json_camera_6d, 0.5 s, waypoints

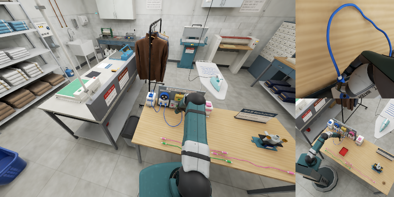R 369 137 1080, 67 5 74, -68 44 58, 5, tips 15 32 124, 16 60 125, 7 45 63. Base. Camera 1726, 0 -72 -69
{"arm": {"position": [0.369, 0.137, 1.080], "rotation": [0.301, 0.895, -0.330, -0.681, 0.444, 0.582], "gripper": 0.005, "thumb": [0.015, 0.032, 0.124], "index": [0.016, 0.060, 0.125], "middle": [0.007, 0.045, 0.063]}, "base": [0.000, 0.000, 0.000]}

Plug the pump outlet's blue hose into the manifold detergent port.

{"arm": {"position": [0.373, 0.122, 1.094], "rotation": [0.232, 0.911, -0.341, -0.701, 0.399, 0.591], "gripper": 0.000, "thumb": [0.016, 0.047, 0.119], "index": [0.018, 0.043, 0.119], "middle": [0.007, 0.045, 0.063]}, "base": [0.000, 0.000, 0.000]}
